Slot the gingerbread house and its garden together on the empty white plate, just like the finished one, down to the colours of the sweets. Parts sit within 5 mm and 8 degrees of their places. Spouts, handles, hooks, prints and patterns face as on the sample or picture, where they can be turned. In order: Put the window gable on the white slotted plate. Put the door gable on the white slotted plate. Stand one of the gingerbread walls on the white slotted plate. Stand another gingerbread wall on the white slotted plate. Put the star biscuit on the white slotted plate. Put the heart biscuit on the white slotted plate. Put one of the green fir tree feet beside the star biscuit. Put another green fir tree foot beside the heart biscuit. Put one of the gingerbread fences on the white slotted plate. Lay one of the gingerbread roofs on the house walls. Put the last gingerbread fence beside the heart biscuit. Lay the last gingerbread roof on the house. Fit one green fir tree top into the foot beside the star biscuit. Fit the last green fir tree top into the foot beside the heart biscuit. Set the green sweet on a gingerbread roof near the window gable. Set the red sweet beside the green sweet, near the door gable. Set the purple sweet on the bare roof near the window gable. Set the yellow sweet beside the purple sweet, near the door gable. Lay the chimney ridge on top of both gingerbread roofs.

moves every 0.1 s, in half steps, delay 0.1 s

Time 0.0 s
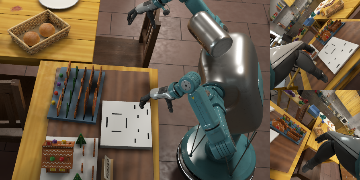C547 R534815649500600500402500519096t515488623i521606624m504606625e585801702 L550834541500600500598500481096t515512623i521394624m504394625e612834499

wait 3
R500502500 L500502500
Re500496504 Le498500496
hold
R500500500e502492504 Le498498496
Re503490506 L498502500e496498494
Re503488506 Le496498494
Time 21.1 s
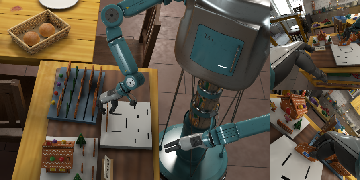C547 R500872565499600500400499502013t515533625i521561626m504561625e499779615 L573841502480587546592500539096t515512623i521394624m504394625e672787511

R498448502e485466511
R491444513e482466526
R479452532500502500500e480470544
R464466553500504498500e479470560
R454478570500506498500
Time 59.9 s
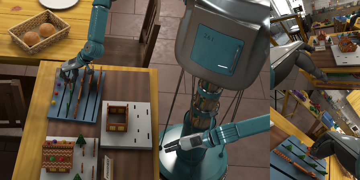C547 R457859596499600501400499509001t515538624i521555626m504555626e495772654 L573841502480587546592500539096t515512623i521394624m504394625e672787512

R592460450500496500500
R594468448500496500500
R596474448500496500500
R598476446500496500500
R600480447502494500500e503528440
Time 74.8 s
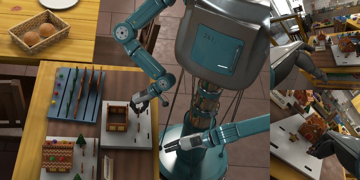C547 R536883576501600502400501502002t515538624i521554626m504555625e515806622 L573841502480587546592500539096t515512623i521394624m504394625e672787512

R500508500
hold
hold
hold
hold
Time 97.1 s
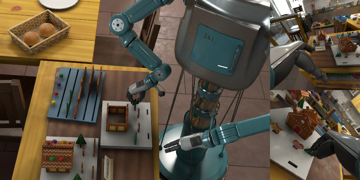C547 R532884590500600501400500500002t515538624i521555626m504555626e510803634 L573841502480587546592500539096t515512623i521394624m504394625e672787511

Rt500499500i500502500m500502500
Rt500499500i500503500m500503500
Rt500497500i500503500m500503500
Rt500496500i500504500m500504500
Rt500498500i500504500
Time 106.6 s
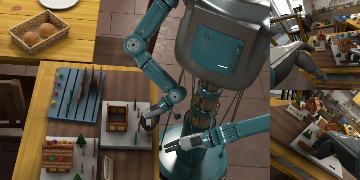C547 R547886554500599486400500501002t515538624i521554625m505555625e527811609 L573841502480587546592500539096t515512623i521394624m504394625e672787512

R500508500
hold
hold
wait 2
Rt501504499i500496499m500498499
Rt499500500i500499500m500499500
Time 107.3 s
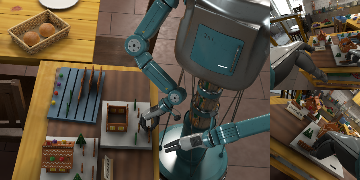C547 R547888554500599487400500502002t515538624i521554625m505555625e528811609 L573841502480587546592500539096t515512623i521394624m504394625e672787512

Rt500499500i500501500m500501500
Rt500499500i500502500m500502500
Rt500498500i500502500m500503500
Rt500497500i500503500m500503500
hold
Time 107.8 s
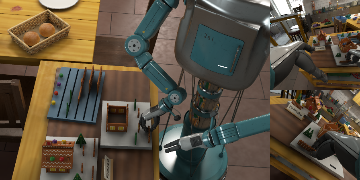C547 R548888554500599487400500501007t515535624i521557626m504558625e528811609 L573841502480587546592500539096t515512623i521394624m504394625e672787512

Rt500499500i500504500m500503500
hold
hold
R500492500t501499501
R500476500e486488495
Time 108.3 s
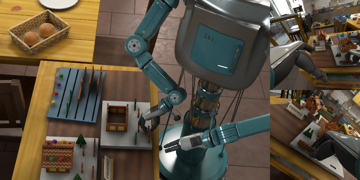C547 R548888554500599487400500501012t515533624i521561626m504561625e528811609 L573841502480587546592500539096t515512623i521394624m504394625e672787512

R496456504
R489440515
R478434530
R464436549502500500500
R449446565504500500500e438464551
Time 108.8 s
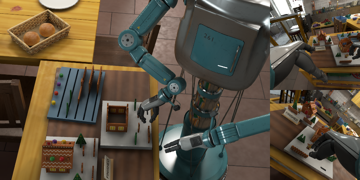C547 R544874559500599487400500501014t515532625i521561626m504561626e521807611 L573841502480587546592500539096t515512623i521394624m504394625e672787511

R440458571508502499500e439458557
R434468572512504499500e445456561
R430474570512504499500e451456566
R428480570512502501500e456454568
R426486571514502501500e462450568
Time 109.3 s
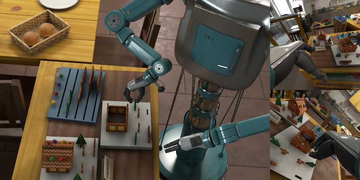C547 R527864578500600494400501504014t515532625i521561626m504561626e505796627 L573841502480587546592500539096t515512623i521394624m504394625e672787512

R424490571514504499500e468448569
R424494569514504499500e474448568
R424498569512502501500e480448566
R422500569512502501500
R422502569512504499500
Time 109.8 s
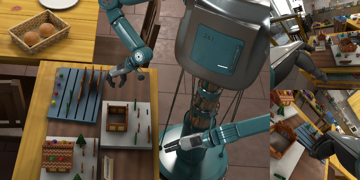C547 R507862598501600507400500506014t515532625i521561626m504561626e497782646 L573841502480587546592500539096t515512623i521394624m504394625e672787512

R424506569512504499500
R424512571512502499500
R426518571510502501500
R431524566506502501500
R439532559
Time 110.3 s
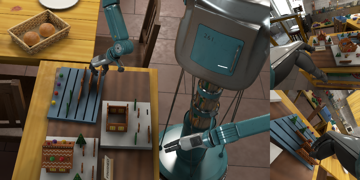C547 R486865617502599517400500509014t515532625i521561626m504561626e496771660 L573841502480587546592500539096t515512623i521394624m504394625e672787511

R454536546
R474536526500500500500
R491526511
R498512504
hold
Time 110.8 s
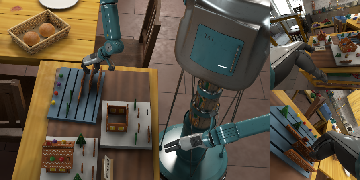C547 R478873625502599517400500509014t515532625i521561626m504561626e497770663 L573841502480587546592500539096t515512623i521394624m504394625e672787511

R500500500
hold
hold
R500514500
R500528502
R500532502
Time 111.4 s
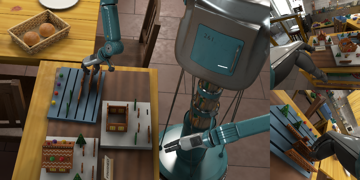C547 R478875626502598517400500509014t515532625i521561626m504561626e497771662 L573841502480587546592500539096t515512623i521394624m504394625e672787511

R500526500
R500514500
hold
hold
Rt500504500i500496500m500497500
Rt500507500i500494500m500495500
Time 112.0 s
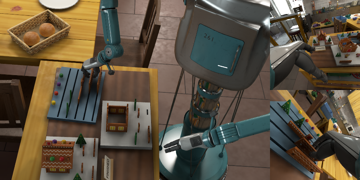C547 R478880626502599517400500509013t515533625i521561626m504561626e498775660 L573841502480587546592500539096t515512623i521394624m504394625e672787511

Ri500494500m500494500
Rt500506500i500493500m500494500
Rt500501499i500498499m500494499
Rt500507498i500496498m500499499
R500500500t501512496i500495497m500499498
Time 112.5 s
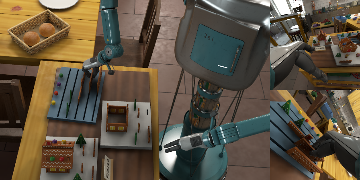C547 R478879626502599517400500509003t515536625i521554626m504554626e498775660 L573841502480587546592500539096t515512623i521394624m504394625e672787511

R500484500t501515495i499493497m500498498
R502464498i499492497
R503438492t501512496m500496498
R507422483
R512422471502498500500
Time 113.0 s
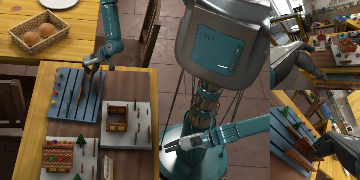C547 R478870624501599517400500509001t515539625i521555626m504556625e497770663 L573841502480587546592500539096t515512623i521394624m504394625e672787511

R519434462504494498500
R524446456507482491500
R528454453513472487500
R528464455517464485500
R528474457517458483500
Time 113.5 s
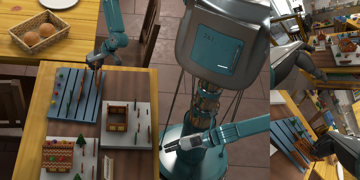C547 R484854614505597525400507493001t515539625i521555626m504556625e497765664 L573841502480587546592500539096t515512623i521394624m504394625e672787511

R528480457516456481500
R530482457518456480500e492502475
R531484459518456480500e491504469
R533486459518456480500e493510466
R535492459518456480500e493512462
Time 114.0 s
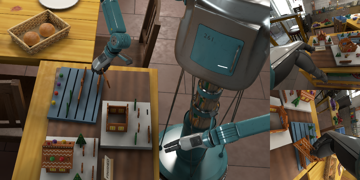C547 R493848603508590543414528458001t515539625i521555626m504556625e495765659 L573841502480587546592500539096t515512623i521394624m504394625e672787511

R535494459518456480500
R535498459518456480500
R534502457518456480500
R534508457518458480500
R535512459518458480500
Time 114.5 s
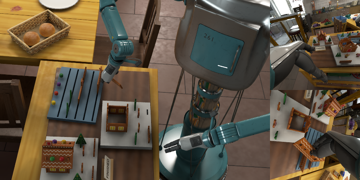C547 R502848593502580560444551434001t515539625i521555626m504556625e493770647 L573841502480587546592500539096t515512623i521394624m504394625e672787511

R533516459518456480500
R528522457518456480500
R526528458516456481500
R523534458517458483500
R518542456515464485500
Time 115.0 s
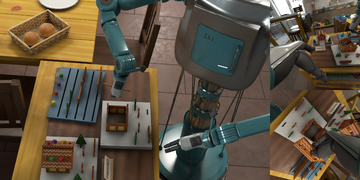C547 R509853582488569571483569430001t515539625i521555626m504556625e495776630 L573841502480587546592500539096t515512623i521394624m504394625e672787511

R514548455511470487500
R509544461505482492500
R504534474
R501518486500498500500
hold
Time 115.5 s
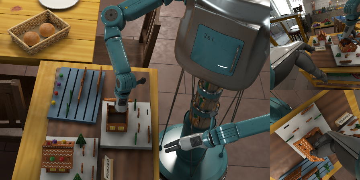C547 R512863572481565573502575434001t515539625i521555626m504556625e501783616 L573841502480587546592500539096t515512623i521394624m504394625e672787511

hold
hold
hold
R500506496502502500500
R499512494506502497500
R499512494
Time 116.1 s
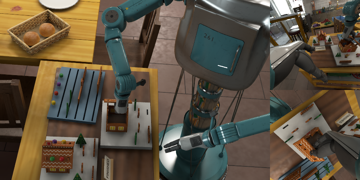C547 R512864572481564574502576435001t515539625i521555626m504556625e502784615 L573841502480587546592500539096t515512623i521394624m504394625e672787511

R499510494
R499508494
R501508492
hold
R500502498
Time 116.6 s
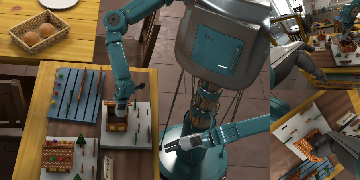C547 R512867570482564575502577436001t515539625i521555626m504556625e504786612 L573841502480587546592500539096t515512623i521394624m504394625e672787511

hold
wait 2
R500502498
R500506496502502500500
R499508494
R499506494
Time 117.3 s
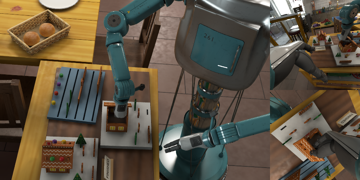C547 R511868569482563576502577436001t515539625i521555626m504556625e504786611 L573841502480587546592500539096t515512623i521394624m504394625e672787511

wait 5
Rt500506498i500496498m500498499
Rt500499500i500499500m500499500
Ri500501500m500501500
Rt500499500i500502500m500502500
Rt500499500i500502500m500503500
Rt500498500i500503500m500503500
Rt500495500i500504500m500504500
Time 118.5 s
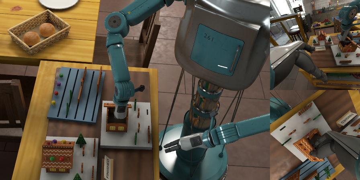C547 R511868569482563576502577436006t515537625i521557626m504558625e505787610 L573841502480587546592500539096t515512623i521394624m504394625e672787511

Rm500502500
Rt500498500
hold
R501496492
R500484480e503488484
